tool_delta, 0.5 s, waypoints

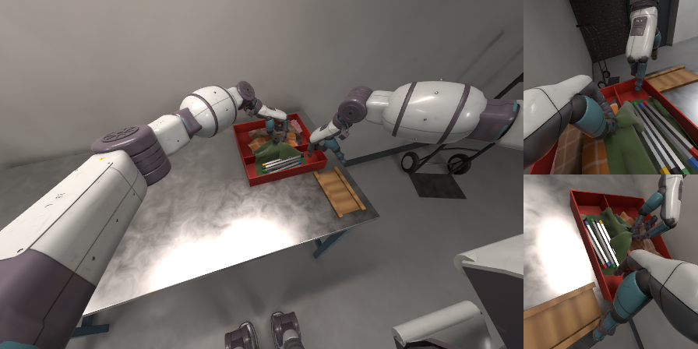R 260 581 501, 35 92 -16, -75 38 55, 85, tips 21 -14 152, 21 129 153, 9 54 93. L 84 591 619, 22 94 -26, -93 13 -33, 0, tips 20 -48 151, 25 -66 153, 8 -56 79. Base. Head -14 54. Camera 672, 0 81 58, 100 0 0

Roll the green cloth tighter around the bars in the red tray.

R507504501504510512501t500500500i500500500m500500500 L500500500t505472488i505526488m500500500 B500500500 E501500
